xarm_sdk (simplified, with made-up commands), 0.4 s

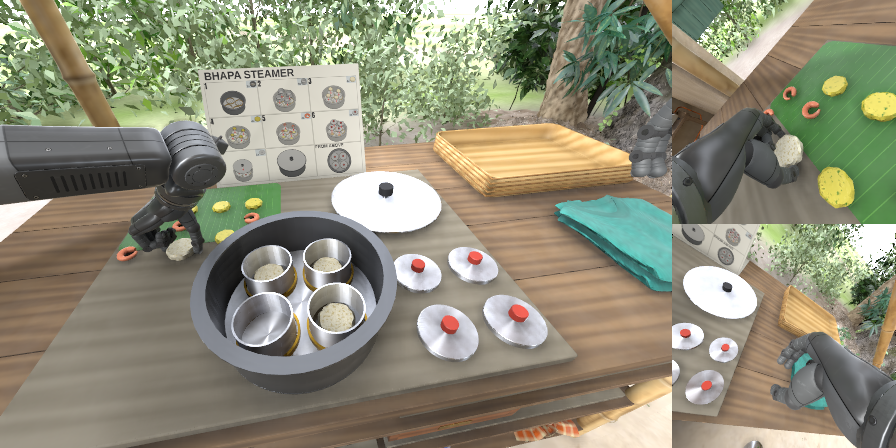R 456 -325 242, -1 0 -100, 100 0 -1, 33, tips 15 23 124, 23 71 125, 7 71 125, -10 40 66, -21 39 59. L 537 329 33, 0 0 -100, -3 -100 0, 31, tips 15 -16 124, 14 -81 126, 6 -43 72, -10 -41 64, -21 -39 58. Base. Camera 192 5 381, 77 6 -63, 6 -100 -1
right.set_servo_cartesian([455.5, -325.3, 242.2, -179.5, 0.0, 90.0])
right.set_gripper_position(291)
right.move_thumb(15.0, 23.0, 124.0)
right.move_index(23.4, 70.7, 125.1)
right.move_middle(6.5, 70.9, 124.9)
right.move_ring(-9.7, 40.1, 66.3)
right.move_little(-20.9, 38.8, 59.4)
left.set_servo_cartesian([537.2, 329.4, 32.6, -179.8, -0.1, -1.8])
left.set_gripper_position(278)
left.move_thumb(14.7, -15.6, 124.3)
left.move_index(14.4, -80.5, 125.6)
left.move_middle(6.4, -43.5, 72.4)
left.move_ring(-10.2, -40.7, 64.4)
left.move_little(-21.3, -39.1, 58.3)
base.move(0.0, 0.0, 0.0)

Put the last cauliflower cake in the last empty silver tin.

right.set_servo_cartesian([455.6, -325.2, 242.3, -179.5, 0.1, 90.0])
right.set_gripper_position(295)
right.move_thumb(15.1, 22.4, 124.1)
right.move_index(23.4, 70.9, 125.2)
right.move_middle(6.5, 71.1, 124.9)
right.move_ring(-9.8, 40.1, 66.5)
right.move_little(-21.5, 38.8, 59.0)
left.set_servo_cartesian([537.1, 329.0, 45.5, -179.8, 0.0, -2.3])
left.set_gripper_position(253)
left.move_thumb(14.9, -17.3, 124.3)
left.move_index(15.0, -78.0, 125.6)
left.move_middle(6.4, -43.5, 71.8)
left.move_ring(-10.1, -40.8, 63.7)
left.move_little(-21.1, -39.1, 58.1)
base.move(0.0, 0.1, 0.0)
